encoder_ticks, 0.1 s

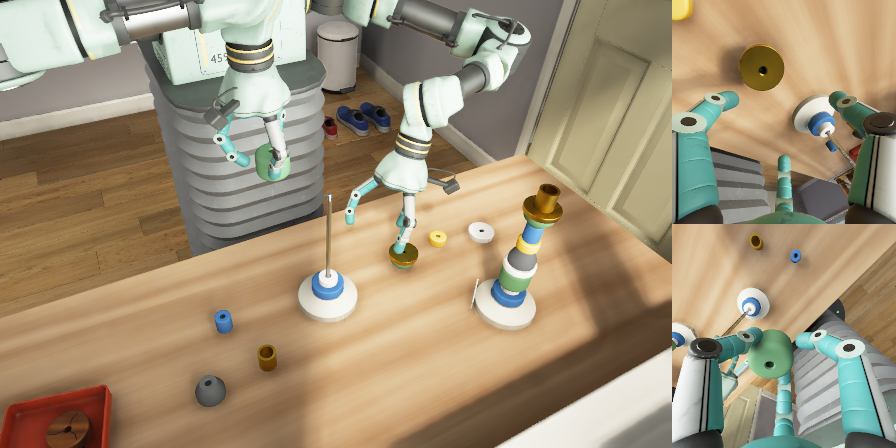R joints 106 27 -86 114 -110 115 42, 405 -77 296, 0 1 -100, -99 -15 0, 47, tips 0 -36 147, 21 12 144, -29 18 146. L joints 72 48 -84 121 -129 81 41, 441 136 97, 14 -33 -93, 98 -12 18, 111, tips 0 63 147, 55 -32 147, -55 -32 147. Torso joints 366. Camera 991 -264 724, -65 35 -68, 46 89 2
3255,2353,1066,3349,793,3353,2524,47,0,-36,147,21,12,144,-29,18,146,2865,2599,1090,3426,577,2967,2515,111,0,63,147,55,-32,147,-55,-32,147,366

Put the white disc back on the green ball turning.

3261,2255,1035,3180,784,3344,2453,32,0,-27,144,22,12,143,-22,7,143,2886,2671,1063,3386,620,2994,2394,111,0,64,147,55,-32,146,-56,-32,147,366
